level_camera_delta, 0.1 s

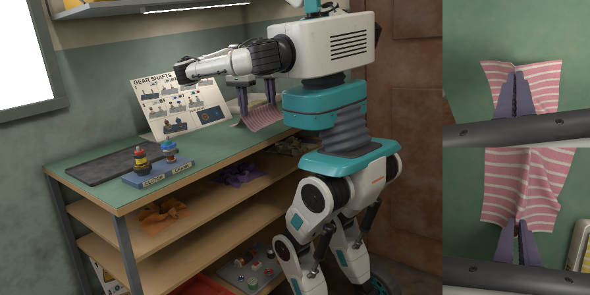R 187 363 1653, 0 100 0, -70 0 71, 9. L 51 359 1510, 0 100 0, -70 0 71, 3. Base. Camera 429, -4 31 95, 99 14 0

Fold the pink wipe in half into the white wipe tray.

R497474506501498501496 L496476506501498501503 B500500500
